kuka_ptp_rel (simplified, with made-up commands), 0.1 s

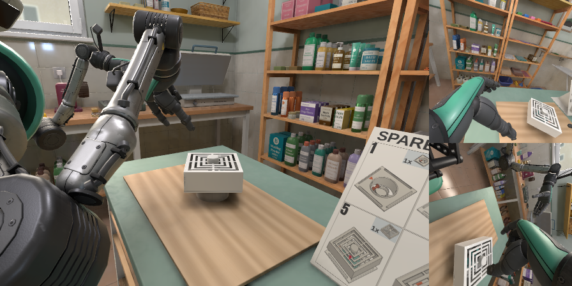R joints -7 67 46 135 104 -82 -60, 377 -289 223, 54 -10 -84, 9 99 -6, 54, tips 15 0 125, 15 94 125, 7 44 74, -10 40 66, -21 39 59. L joints 52 16 -15 120 53 -88 59, 491 7 299, -2 -78 -63, -99 11 -11, 96, tips 15 12 123, 21 -106 124, 4 -106 125, -13 -107 122, -28 -104 102. Torso joints 241. Camera 18 -710 338, 73 62 -28, 65 -76 1

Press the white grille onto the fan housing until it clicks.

END
